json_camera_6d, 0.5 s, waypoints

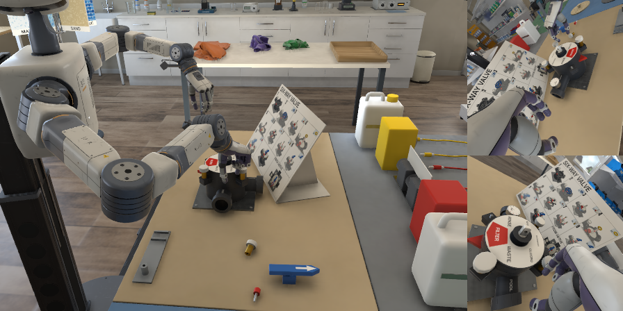R -3 56 1155, 3 88 47, 64 -38 67, 28, tips 15 12 125, 15 68 124, 6 43 74, -10 41 66, -21 40 59. L -128 -182 1464, 2 88 47, -72 -32 62, 35, tips 15 -22 124, 23 -71 125, 7 -72 125, -10 -40 66, -21 -40 59. Base. Camera 1552, -2 -88 -47
{"right": {"position": [-0.003, 0.056, 1.155], "rotation": [-0.771, -0.280, 0.572, 0.637, -0.382, 0.670], "gripper": 0.028, "thumb": [0.015, 0.012, 0.125], "index": [0.015, 0.068, 0.124], "middle": [0.006, 0.043, 0.074], "ring": [-0.010, 0.041, 0.066], "little": [-0.021, 0.040, 0.059]}, "left": {"position": [-0.128, -0.182, 1.464], "rotation": [-0.697, 0.353, -0.624, -0.717, -0.316, 0.621], "gripper": 0.035, "thumb": [0.015, -0.022, 0.124], "index": [0.023, -0.071, 0.125], "middle": [0.007, -0.072, 0.125], "ring": [-0.010, -0.040, 0.066], "little": [-0.021, -0.040, 0.059]}, "base": [0.000, 0.000, 0.000]}

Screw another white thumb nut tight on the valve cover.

{"right": {"position": [0.008, 0.047, 1.173], "rotation": [-0.789, -0.271, 0.552, 0.614, -0.388, 0.687], "gripper": 0.036, "thumb": [0.015, 0.012, 0.124], "index": [0.015, 0.081, 0.125], "middle": [0.006, 0.043, 0.074], "ring": [-0.010, 0.041, 0.066], "little": [-0.021, 0.040, 0.059]}, "left": {"position": [-0.128, -0.182, 1.465], "rotation": [-0.697, 0.352, -0.624, -0.717, -0.316, 0.621], "gripper": 0.035, "thumb": [0.015, -0.022, 0.124], "index": [0.024, -0.072, 0.126], "middle": [0.007, -0.072, 0.125], "ring": [-0.010, -0.040, 0.066], "little": [-0.021, -0.040, 0.059]}, "base": [0.000, 0.000, 0.001]}
